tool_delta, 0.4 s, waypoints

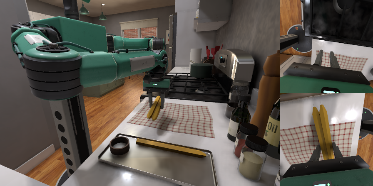R 67 245 572, 1 100 1, -95 1 30, 40. L 109 178 874, 0 100 1, 93 0 -37, 24. Base. Camera 320, -1 30 95, 100 4 0

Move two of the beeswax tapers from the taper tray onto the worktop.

R489503501500500508498 L500500500500500500500 B500500500
